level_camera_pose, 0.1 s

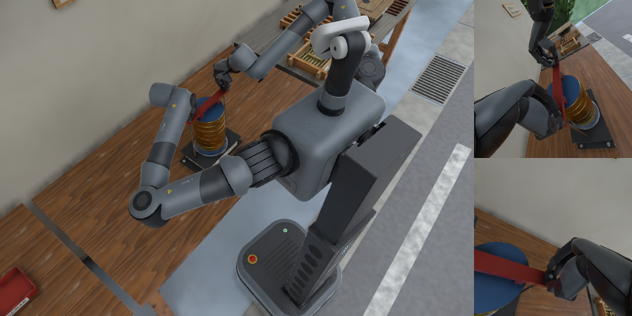R -50 941 1016, 0 100 1, -56 -1 83, 18, tips 10 27 122, 25 62 125, 6 62 125, -13 56 121. L -170 947 860, 1 100 0, -31 0 -95, 17, tips 24 -31 123, 25 -65 124, 6 -65 124, -14 -60 121. Base. Camera 1274, 0 82 58, 100 0 0
R487735504500600501444499583018t500500500i500500500m500500500r500500500 L458737465501600500469500405017t500500500i500500500m500500500r500500500 B500500500

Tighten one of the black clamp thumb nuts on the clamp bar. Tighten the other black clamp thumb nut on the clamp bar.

R487735504500600501447499585002t514535486i498479491m500487494 L458737465501600500466501406002t494468485i498521492m500509496
